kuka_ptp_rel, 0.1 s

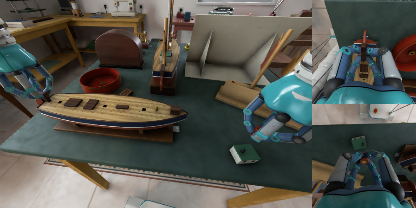R joints 65 49 -80 125 69 -81 41, 328 -164 112, 1 0 -100, 65 76 1, 9, tips 0 -11 123, 11 0 123, 0 12 123, -11 0 123. L joints 52 86 -75 118 -96 65 95, 342 399 110, -5 -4 -100, 63 78 -7, 13, tips 0 12 121, 14 0 121, 0 -15 122, -14 0 121. Torso joints 481. Base. Head 12 44. Camera 157 17 318, 70 15 -70, 21 -98 0

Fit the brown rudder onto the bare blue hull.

R: GRIP(0.0)
L: PTP_REL {A1 -0.15, A2 -0.33, A3 -0.08, A4 -0.42, A5 -0.17, A6 -0.14, A7 -0.11}
L: GRIP(0.0)
L: SET_thumb({thumb_x 0.0, thumb_y 1.0, thumb_z 0.0})
